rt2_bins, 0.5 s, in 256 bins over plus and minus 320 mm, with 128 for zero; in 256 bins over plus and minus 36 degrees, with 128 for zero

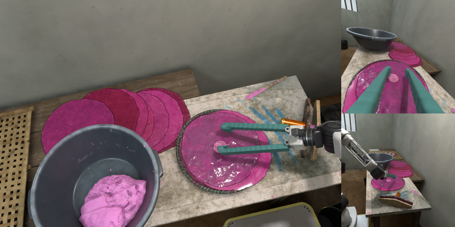R 584 209 86, 39 78 -49, 91 -41 9, 74. Camera 171 439 1134, 49 -2 -87, -20 -98 -9

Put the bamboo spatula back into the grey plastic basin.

0 147 101 144 108 120 43 202
